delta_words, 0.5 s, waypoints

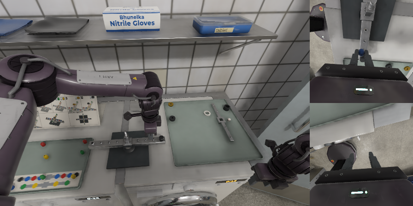R 404 599 182, 0 100 0, 100 0 -7, 46. L -20 549 367, 0 100 -1, -7 1 100, 17. Base. Camera 678, 0 69 73, 100 0 0

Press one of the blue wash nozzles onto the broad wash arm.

R left 1 L right 14 down 7 away 11 tipaway 0 close 17 B500500500
